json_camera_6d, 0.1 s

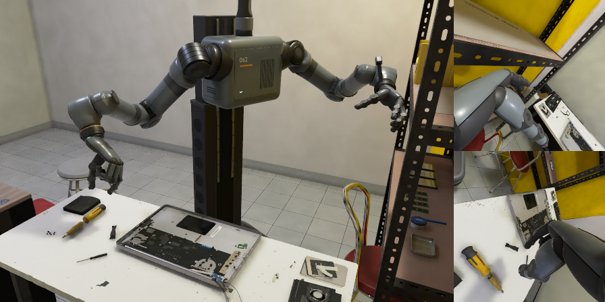R -349 100 967, -26 96 -7, 96 25 -13, 20, tips 17 21 124, 26 71 125, 6 44 75, -13 40 67. L 447 -115 1041, -76 55 -34, -60 -42 68, 96, tips 17 13 122, 29 -106 124, 6 -107 125, -18 -107 121. Camera 582, 1 -92 -38
{"right": {"position": [-0.349, 0.100, 0.967], "rotation": [0.107, 0.105, 0.989, 0.960, 0.246, -0.130], "gripper": 0.020, "thumb": [0.017, 0.021, 0.124], "index": [0.026, 0.071, 0.125], "middle": [0.006, 0.044, 0.075], "ring": [-0.013, 0.040, 0.067]}, "left": {"position": [0.447, -0.115, 1.041], "rotation": [-0.232, -0.726, -0.647, -0.601, -0.416, 0.683], "gripper": 0.096, "thumb": [0.017, 0.013, 0.122], "index": [0.029, -0.106, 0.124], "middle": [0.006, -0.107, 0.125], "ring": [-0.018, -0.107, 0.121]}}

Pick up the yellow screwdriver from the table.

{"right": {"position": [-0.361, 0.106, 0.992], "rotation": [0.267, 0.095, 0.959, 0.938, 0.204, -0.282], "gripper": 0.021, "thumb": [0.016, 0.021, 0.124], "index": [0.026, 0.071, 0.125], "middle": [0.006, 0.044, 0.075], "ring": [-0.013, 0.040, 0.068]}, "left": {"position": [0.447, -0.115, 1.041], "rotation": [-0.232, -0.726, -0.647, -0.601, -0.416, 0.682], "gripper": 0.096, "thumb": [0.017, 0.013, 0.122], "index": [0.029, -0.106, 0.124], "middle": [0.006, -0.107, 0.125], "ring": [-0.018, -0.107, 0.121]}}
